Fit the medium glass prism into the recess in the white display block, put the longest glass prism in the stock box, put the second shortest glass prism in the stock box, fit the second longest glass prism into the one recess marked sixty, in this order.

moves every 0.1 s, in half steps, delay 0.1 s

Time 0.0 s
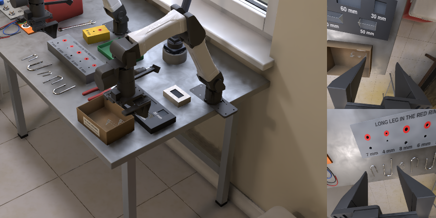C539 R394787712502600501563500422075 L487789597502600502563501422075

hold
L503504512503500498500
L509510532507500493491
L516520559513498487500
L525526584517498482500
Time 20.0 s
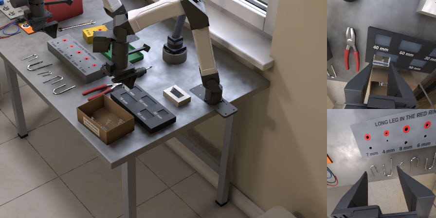C539 R394787712502600501563500422075 L472798642492600498565503424039

L437472417500496500500
L441478419500496500500
L442484423500496500500
L448496434500496500500
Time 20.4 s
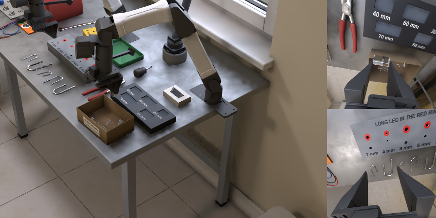C539 R394787712502600501563500422075 L460793627491600497567503426039

L457508444
L474520462502498499500
L483524477
L494520490
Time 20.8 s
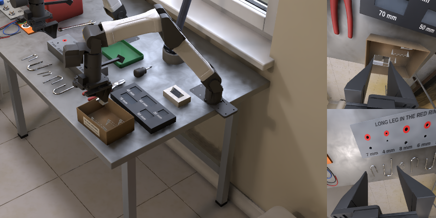C539 R394787712502600501563500422075 L454796619492600497568503427039

L495514496
L497508499501500502500
hold
hold
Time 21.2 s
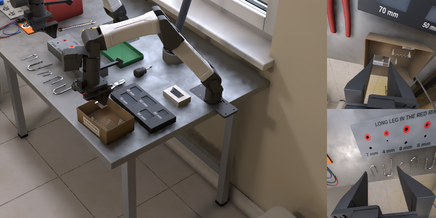C539 R394787712502600501563500422075 L454797619491600497568503427039

hold
L502516499
L505532497501498502500
L505550497
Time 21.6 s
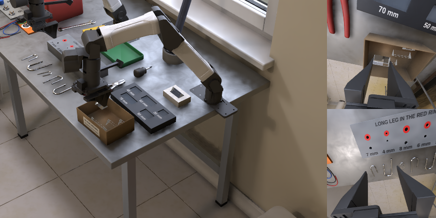C539 R394787712502600501563500422075 L454801618492600497568503427039

L504554495501498502500
L499546498
L497538499
L499530498
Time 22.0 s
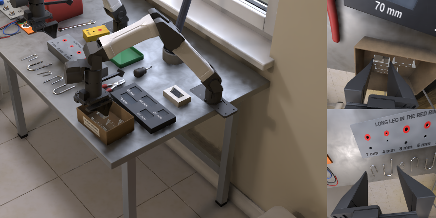C539 R394787712502600501563500422075 L454810618491600497569504428039

L501522497
L501516502
L501514502
hold
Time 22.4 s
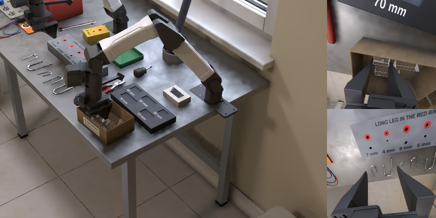C539 R394787712502600501563500422075 L454812618490599496569504428039

hold
L500500500500500500500
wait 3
L500502500500500500510
L500502500500500500509
hold
hold
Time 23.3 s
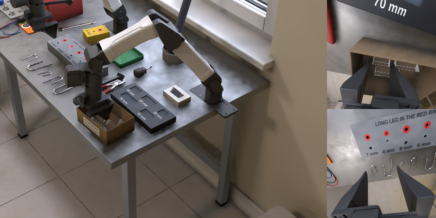C539 R394787712502600501563500422075 L454812618490599496569504428048

L502494499
L503474501502498499500
L503452501500498500500
L506436491498498504500
L516438480494498506519
L532458461493498507500
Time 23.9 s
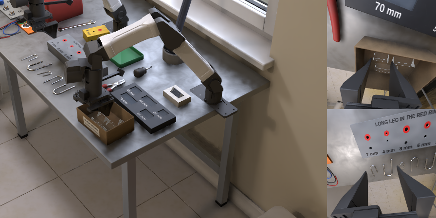C539 R394787712502600501563500422075 L455805617491599496570503428049

L541482450493498507500
L546506449494498506500
L536520460496498505500
L522526472
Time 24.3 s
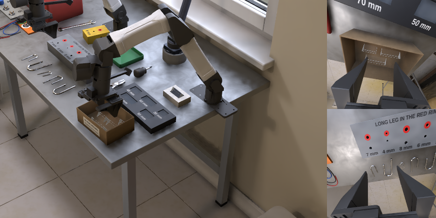C539 R394787712502600501563500422075 L462802609487599492571504429067

L511522484
L504514491
L501508494
hold
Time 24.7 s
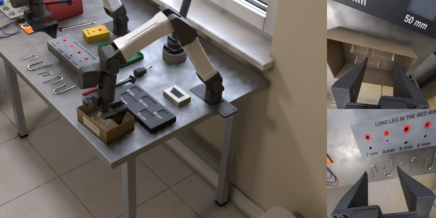C539 R394787712502600501563500422075 L464806606486599491571504429067

hold
L502506496
L506514494
L505520492
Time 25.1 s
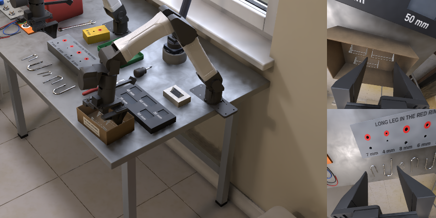C539 R394787712502600501563500422075 L465807605486599491571504430067

L503526493
L501524497
L502520499500500500500
L503514501
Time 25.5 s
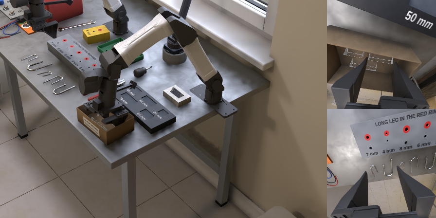C539 R394787712502600501563500422075 L465811604485598490571504430067

L501512502
hold
L503508498502500499489
hold
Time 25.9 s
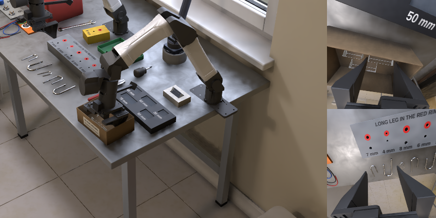C539 R394787712502600501563500422075 L465811605485598491571504430061

hold
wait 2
L503508501500500500496
hold
L503510498
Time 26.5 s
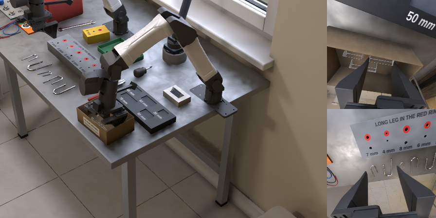C539 R394787712502600501563500422075 L465811605485598490571504429059

hold
L501504502501500497500
L501478502
L502444503502500499500
L504410510500504500500
L515392519
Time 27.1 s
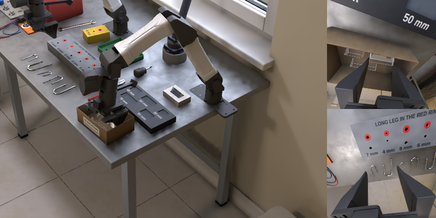C539 R394787712502600501563500422075 L465806605486599491570503429059

L530406536498506504500
L548436553498506504500
L565474568498506501500
L579504580500506500500
